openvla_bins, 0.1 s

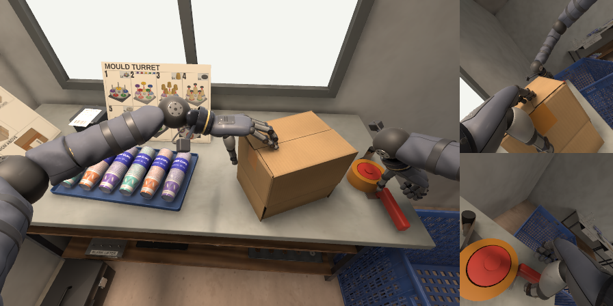R 489 105 647, 3 71 70, 100 1 -5, 55, tips 15 12 125, 21 81 125, 4 81 125, -13 82 122, -28 84 110. L 62 0 562, 49 62 61, -87 38 31, 96, tips 15 11 124, 22 -105 125, 4 -105 125, -13 -105 121, -28 -102 103. Base. Head 4 46. Camera 1391, 0 -70 -72

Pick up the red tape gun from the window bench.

128 132 131 128 128 128 122 128 128 128 128 128 128 128 128 128 128 128 128 128 128 128 128 128 128 128 128 128 226 128 128 128 128 128 128 128 128 128 128 128 128 128 128 128 128 128 128 128 128
